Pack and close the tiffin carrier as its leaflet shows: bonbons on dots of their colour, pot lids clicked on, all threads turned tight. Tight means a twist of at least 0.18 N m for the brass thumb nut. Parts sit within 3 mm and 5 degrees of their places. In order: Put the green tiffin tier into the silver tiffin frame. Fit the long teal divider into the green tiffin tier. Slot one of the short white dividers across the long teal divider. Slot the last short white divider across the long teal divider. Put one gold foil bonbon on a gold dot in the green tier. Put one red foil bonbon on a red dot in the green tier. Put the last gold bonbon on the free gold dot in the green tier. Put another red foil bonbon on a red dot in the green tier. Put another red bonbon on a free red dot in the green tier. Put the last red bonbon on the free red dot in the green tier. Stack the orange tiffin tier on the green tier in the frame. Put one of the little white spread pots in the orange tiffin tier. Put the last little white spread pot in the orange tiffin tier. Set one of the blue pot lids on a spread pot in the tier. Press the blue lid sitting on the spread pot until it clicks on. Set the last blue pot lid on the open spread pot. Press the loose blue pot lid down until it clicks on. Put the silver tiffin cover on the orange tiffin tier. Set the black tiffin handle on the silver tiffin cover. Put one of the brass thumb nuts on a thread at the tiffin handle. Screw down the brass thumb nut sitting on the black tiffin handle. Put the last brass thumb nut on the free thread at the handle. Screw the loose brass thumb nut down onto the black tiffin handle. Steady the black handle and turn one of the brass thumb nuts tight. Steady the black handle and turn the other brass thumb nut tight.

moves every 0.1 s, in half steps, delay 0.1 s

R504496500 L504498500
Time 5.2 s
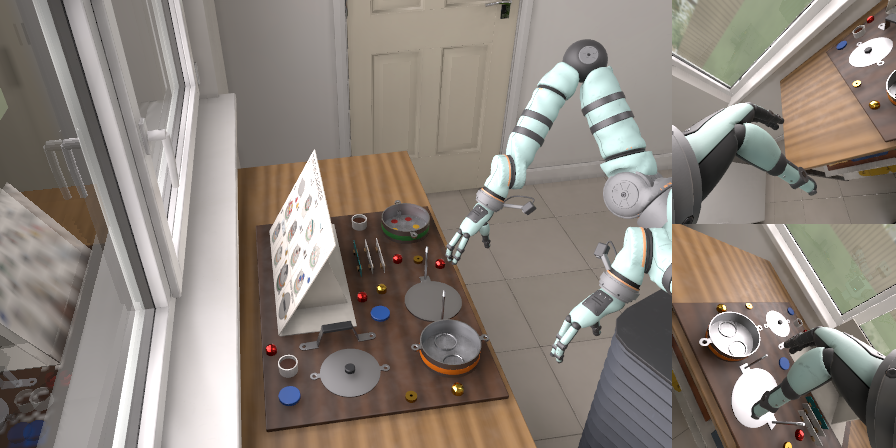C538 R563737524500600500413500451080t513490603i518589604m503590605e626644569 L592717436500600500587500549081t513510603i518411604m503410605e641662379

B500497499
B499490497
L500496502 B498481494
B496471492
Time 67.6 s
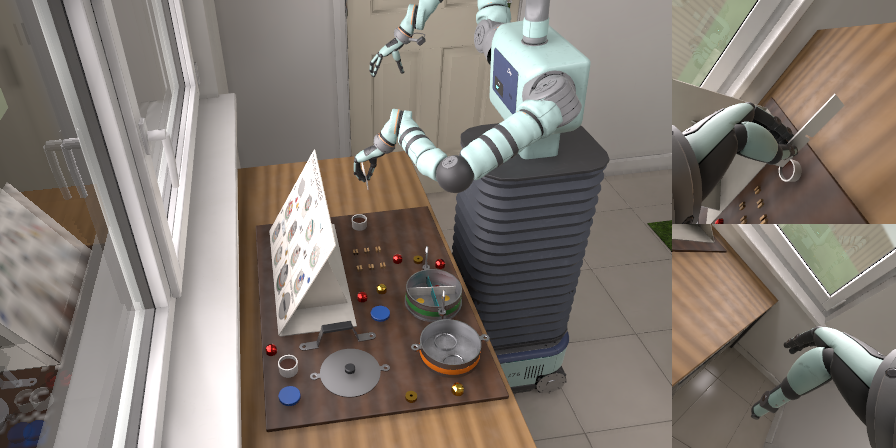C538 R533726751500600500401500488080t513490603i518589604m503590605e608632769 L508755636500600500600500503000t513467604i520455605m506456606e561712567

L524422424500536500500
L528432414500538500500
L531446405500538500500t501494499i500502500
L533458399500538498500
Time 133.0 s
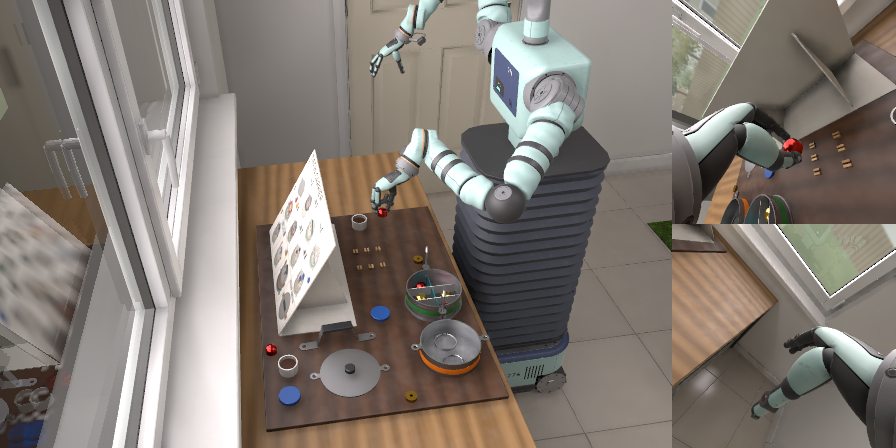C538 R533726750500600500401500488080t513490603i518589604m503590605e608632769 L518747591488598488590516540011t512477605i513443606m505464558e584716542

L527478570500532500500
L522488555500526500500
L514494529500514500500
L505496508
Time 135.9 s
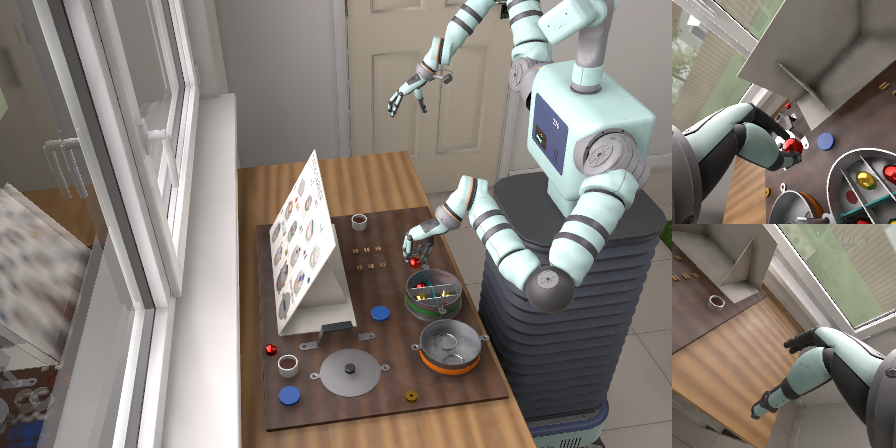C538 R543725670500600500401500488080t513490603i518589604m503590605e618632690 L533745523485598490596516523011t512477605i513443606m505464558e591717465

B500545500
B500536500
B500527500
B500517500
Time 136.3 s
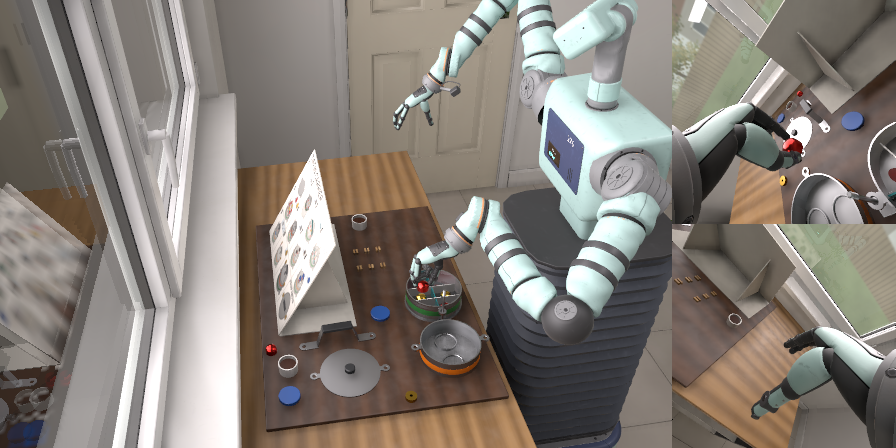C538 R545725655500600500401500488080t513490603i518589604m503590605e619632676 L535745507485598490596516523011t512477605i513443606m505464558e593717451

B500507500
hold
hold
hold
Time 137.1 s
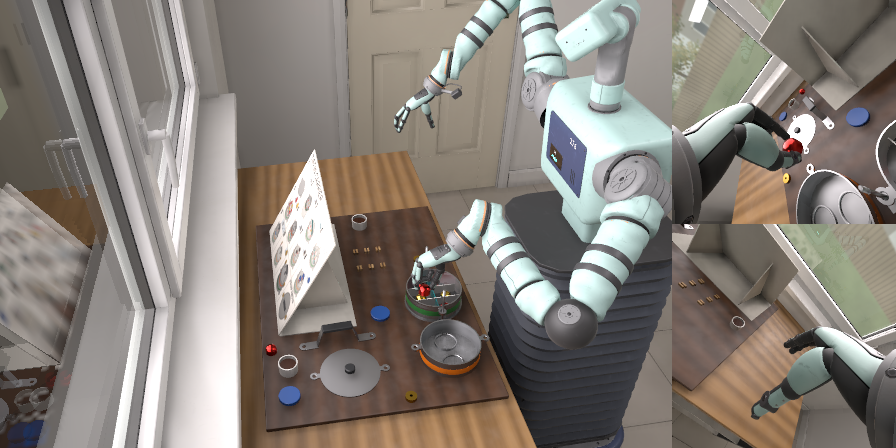C538 R545726653500600500401500488080t513490603i518589604m503590605e620632672 L535744505486598490596516523011t512477605i513443606m505464558e593717447

hold
L507482516500508500500
L512470529500516500500
L517474541500520502500
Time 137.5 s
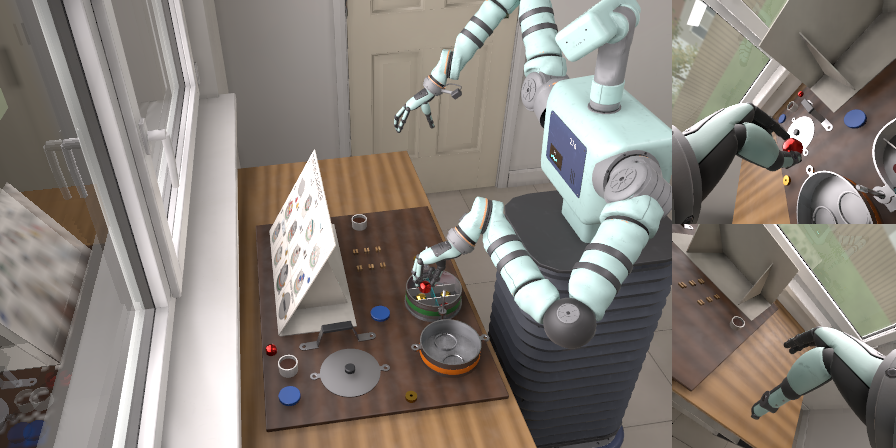C538 R545726653500600500401500488080t513490603i518589604m503590605e620632672 L536742508485598490597516517011t512477605i513443606m505464558e592716447

L522484553500522502500
L527504566500528502500
L530522578500532502500
L530536578500534502500
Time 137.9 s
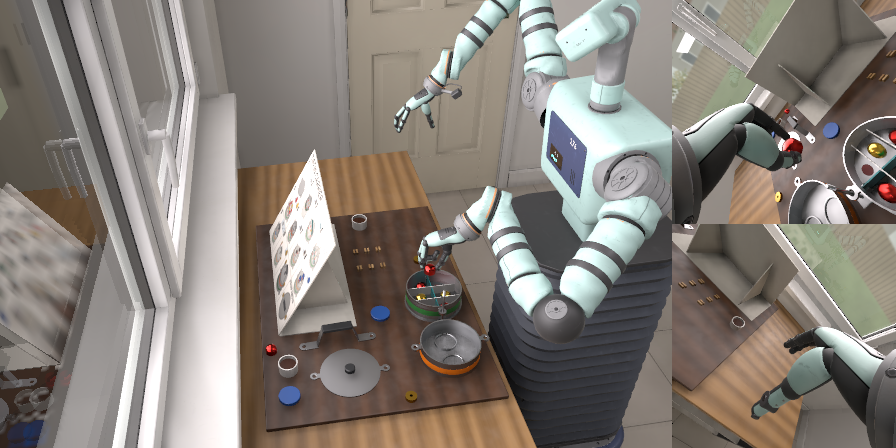C538 R545726653500600500401500488080t513490603i518589604m503590605e620632672 L540742520482598493598518500011t512477605i513443606m505464558e589718451

L530548574500534502500e494522525
L527556570500536502500
L527560566502536502500
L524566558502536500500
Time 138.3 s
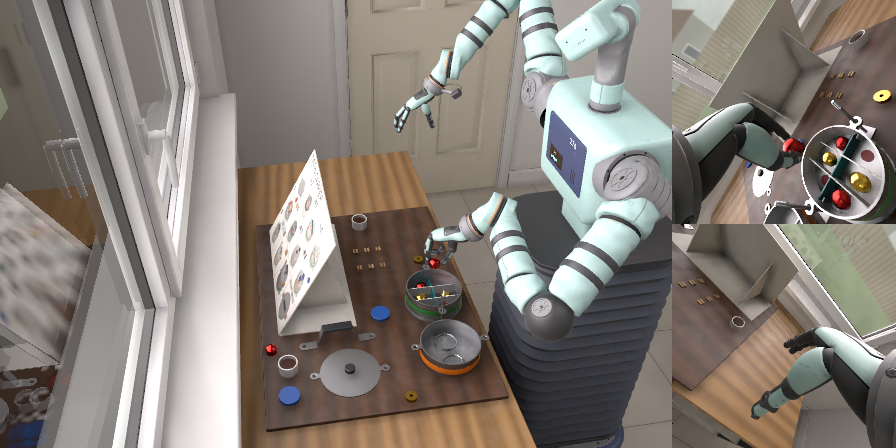C538 R545726653500600500401500488080t513490603i518589604m503590605e620632672 L546753537479598497595519474011t512477605i513443606m505464558e588723458

L522568553502534500500
L515560535502524502500e503510508
L509548517502514502500
L504526506
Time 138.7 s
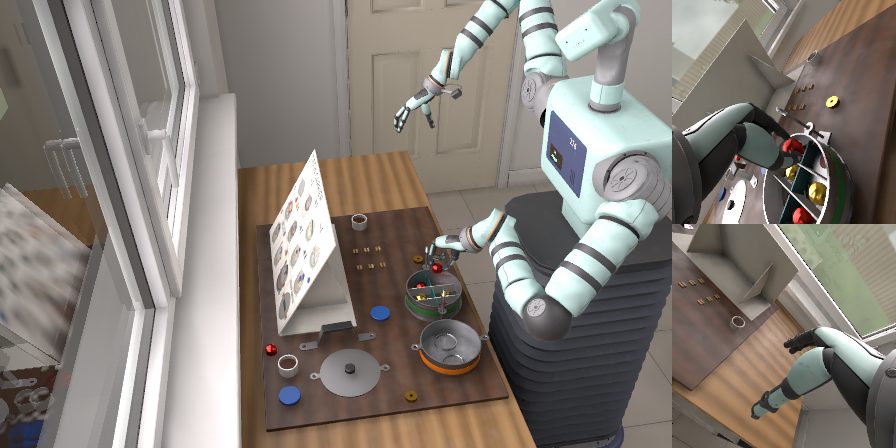C538 R545726653500600500401500488080t513490603i518589604m503590605e620632672 L550767547478598502587520455011t512477605i513443606m505464558e588727461

hold
hold
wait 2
L504498496
L506500494
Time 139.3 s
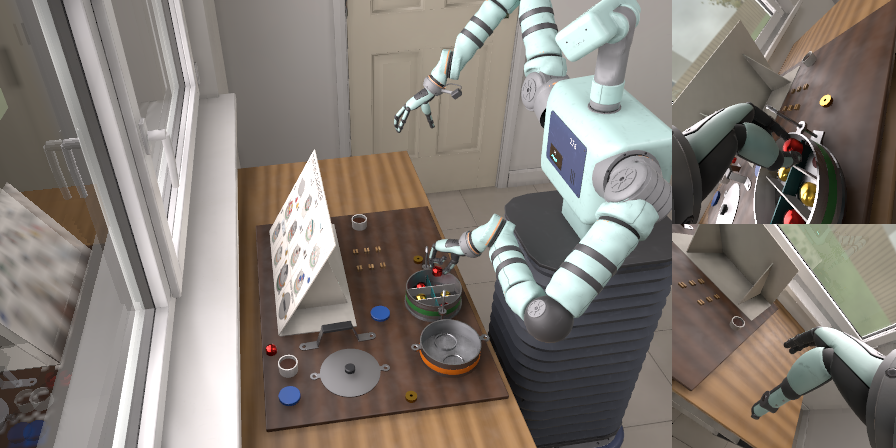C538 R545726653500600500401500488080t513490603i518589604m503590605e620632672 L550769548479598503586520454011t512477605i513443606m505464558e589728461

L506508496
L504518498
L502530498
L502538498
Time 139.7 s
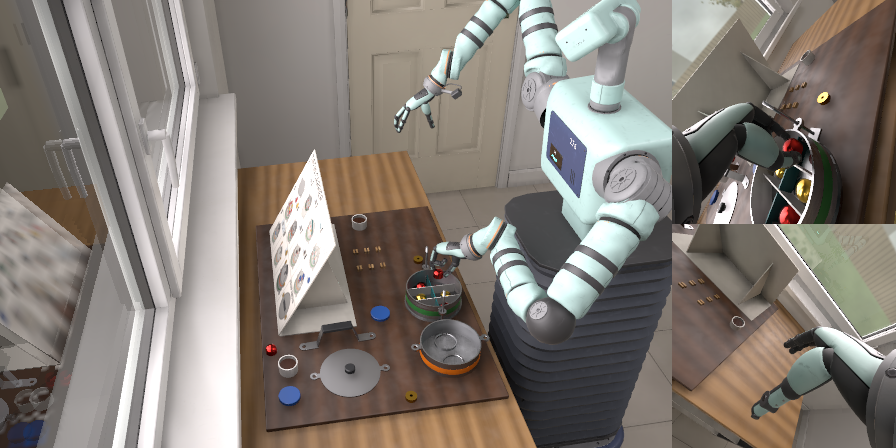C538 R545726653500600500401500488080t513490603i518589604m503590605e620632672 L551772547479598503586520454011t512477605i513443606m505464558e590729461

L504532498
L502520498t501496499i500503499m500500499
L502510500t500499500i500501500m500500499
Lt500501500i500499500m500500501
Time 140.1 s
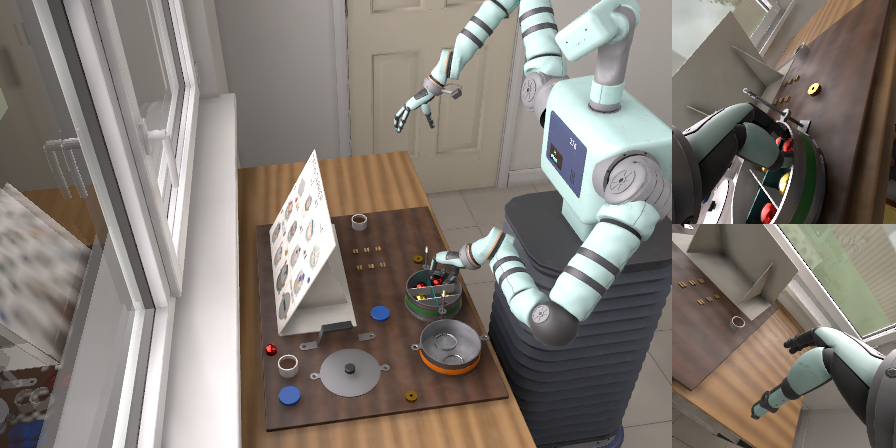C538 R545726653500600500401500488080t513490603i518589604m503590605e620632672 L551779547479598503586520454011t512477605i513443606m505464558e592732461

Lt500502500i500499500m500500501
Lt500502500i500498500
Lt500502500i500498500
Lt500502500i500499500
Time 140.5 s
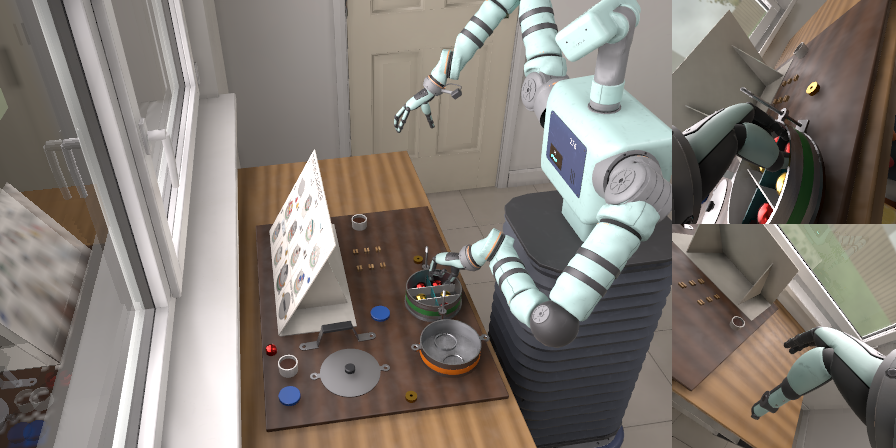C538 R545726653500600500401500488080t513490603i518589604m503590605e620632672 L551779547479598503586520454014t512479605i513441606m505464558e593732461

Lt500502500
hold
Lt500502500
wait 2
R492498501 L502490498t501501500e492492499
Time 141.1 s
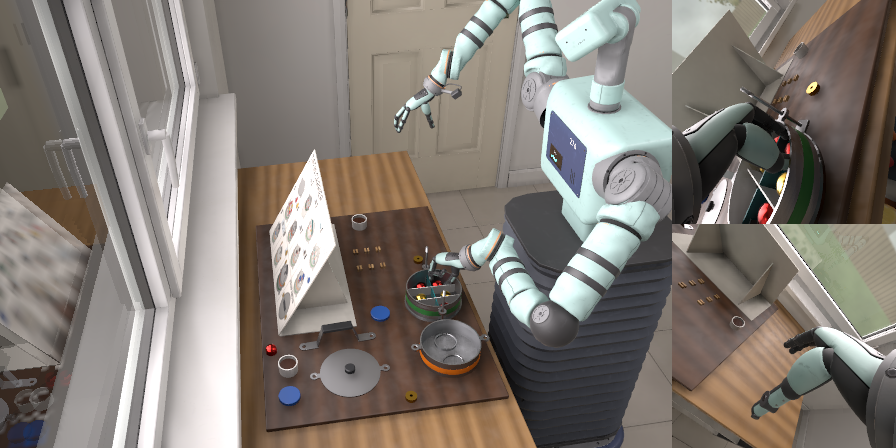C538 R545726653500600500401500488080t513490603i518589604m503590605e620632672 L551779547479598503586520454016t512480605i513441606m505464558e592732461

R480502505 L502484498
R469524510 L502476498
R457546513500496500500 L500466498t500503500i500498500m500500501
R447562518500486500500 L497452492t500504500i500497500m500500502
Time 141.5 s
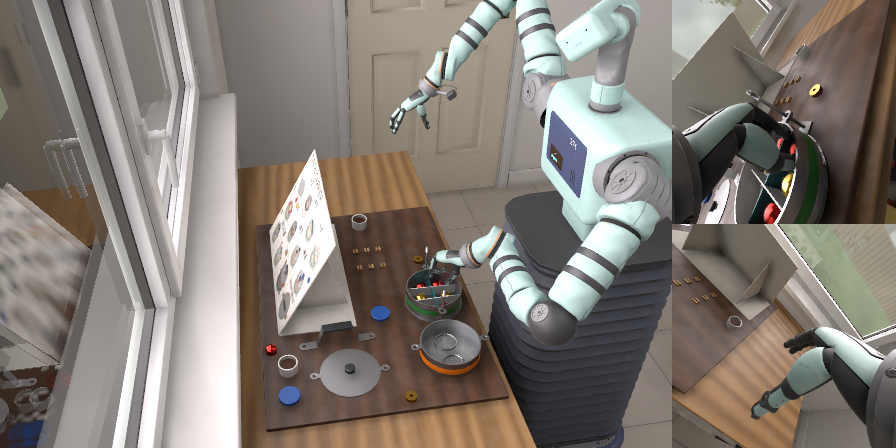C538 R541728654500600500401500488080t513490603i518589604m503590605e616636675 L551776547479598503586521454016t513481605i513441606m505464558e591730461

R443566520500478502500 L490440479t500503500
R441564520500476502500 L479434453m500500503e487440457
R441556520500476502500e490660553 L467434430500502498500e492418440
R451540516500478502500e488628527 L460440419497510490500
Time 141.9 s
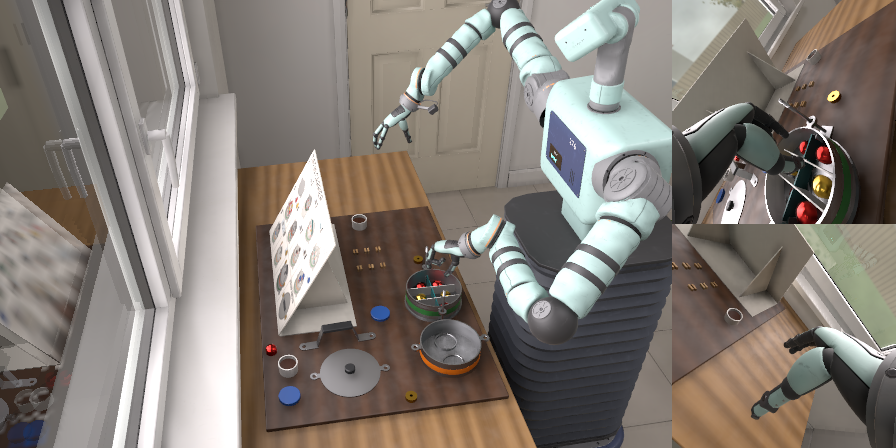C538 R528743659501600500403501474080t513490603i518589604m503590605e609661688 L548765542478598503586521454021t513484605i513438606m505464561e589723455

R462522507502484502500e485586509 L455448411497518486500
R480508503502492502500e488540501 L453452407497520484500
Re498510500 L453458407497522482500
L451464407495522482500
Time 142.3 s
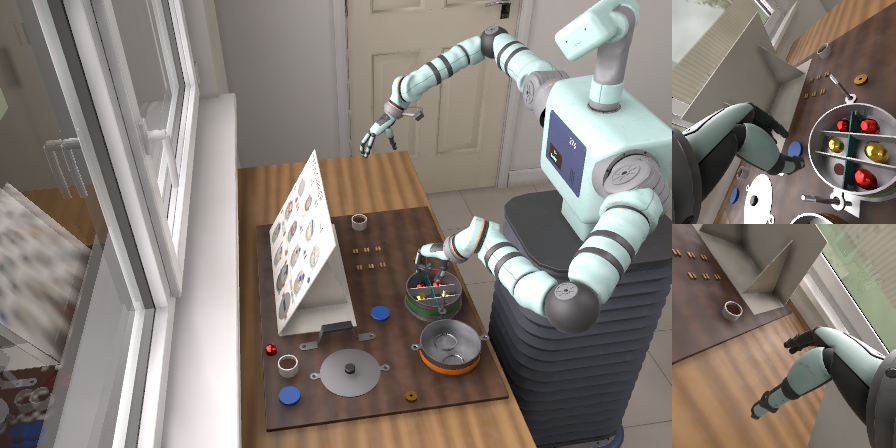C538 R520750662501600500407500463080t513490603i518589604m503590605e607680691 L538754523488599503582512444021t513484605i513438606m505464562e591699441

L449468406495520486500
L451480403497514490500
L453490407498508494500
R502496498 L462504425
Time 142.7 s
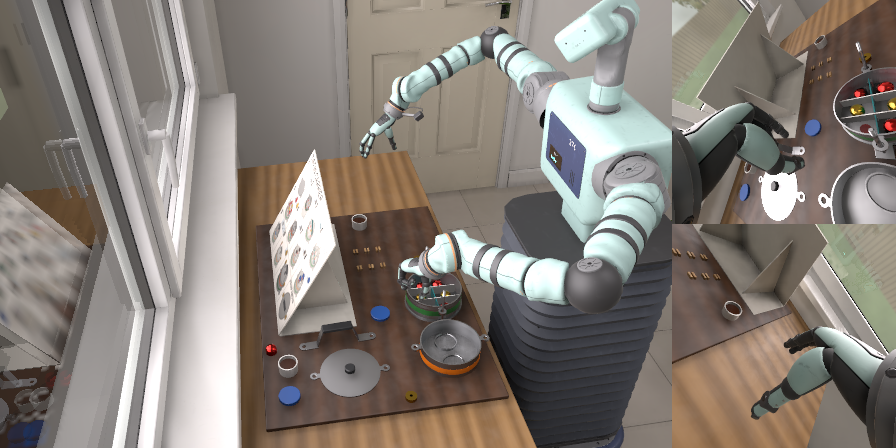C538 R520750662500600500407500463080t513490603i518589604m503590605e607680691 L527748503498600501574502433021t513484605i513438606m505464562e594683436

L476512444500502498500
L490508469
hold
hold
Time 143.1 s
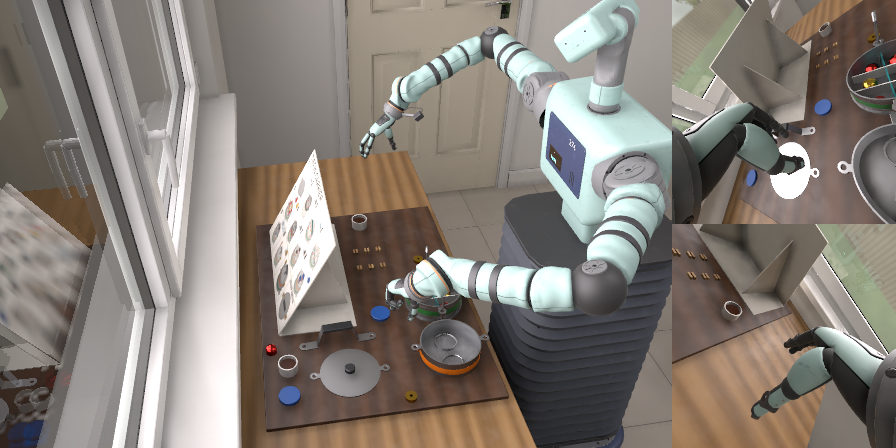C538 R520749662500600500407500463080t513490603i518589604m503590605e607680691 L520749490500600501573500432021t513484605i513438606m505464562e595684436

L502498502
hold
hold
R502494498
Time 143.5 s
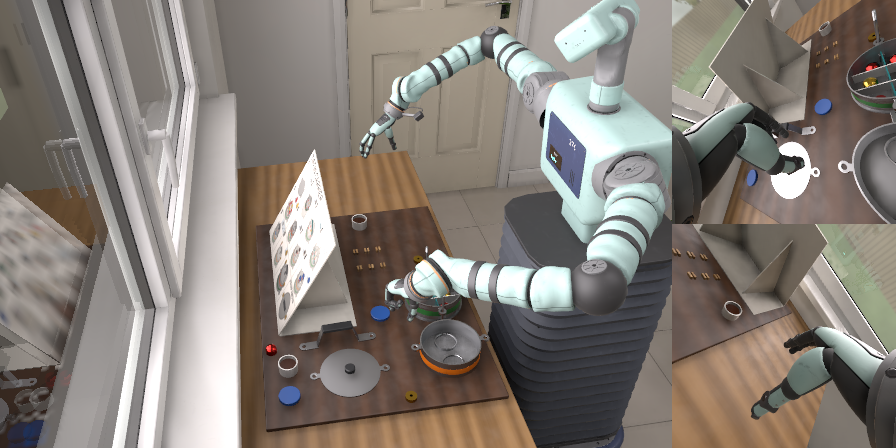C538 R520749662500600500407500463080t513490603i518589604m503590605e607680691 L520749490500600500573500432021t513484605i513438606m505464562e595684436

R504494498
R504494498
hold
hold
hold
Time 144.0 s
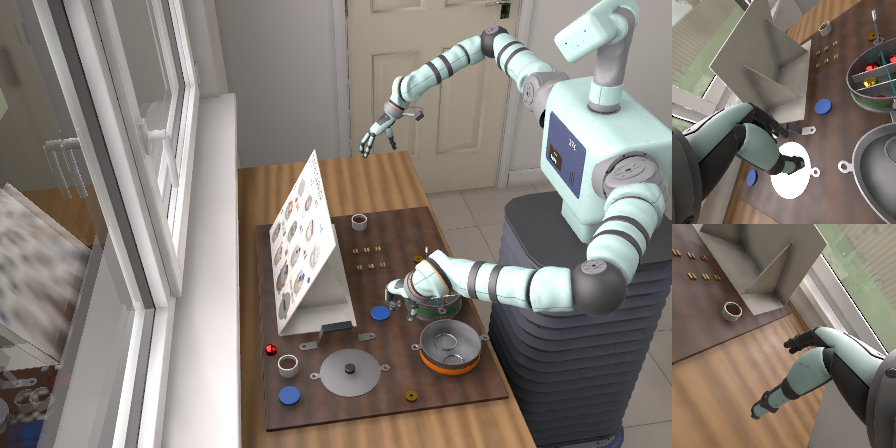C538 R520749661500600500407500463080t513490603i518589604m503590605e607679691 L520749490500600500573500432021t513484605i513438606m505464562e595684436

B499502497
B496507487
B491516472
B487524457
